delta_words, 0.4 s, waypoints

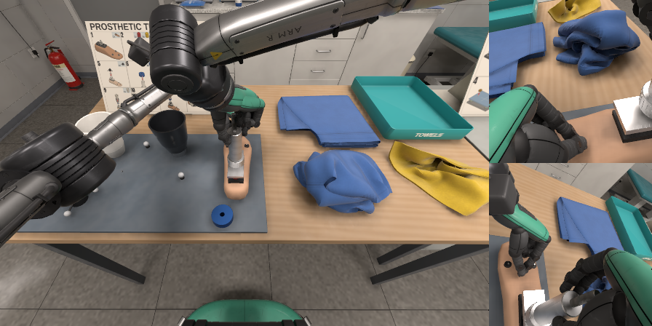R -21 279 308, 0 100 0, 57 0 82, 26, tips 17 26 124, 24 67 125, 6 69 125, -10 42 56, -22 42 51. L -26 408 406, 9 88 -46, -98 1 -18, 0, tips 22 -44 124, 16 -53 126, 6 -44 71, -10 -41 63, -22 -39 57. Base. Head 0 42. Camera 1268, 0 77 64, 100 0 0

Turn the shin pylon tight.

R away 1 ccw 51 tipleft 1 open 5t499497500i500502500m500502500r500499502l501500500 L right 1 down 10 near 2 tipaway 0 open 1t494496498i501508498m500499496r499498496l500499497 B500500500
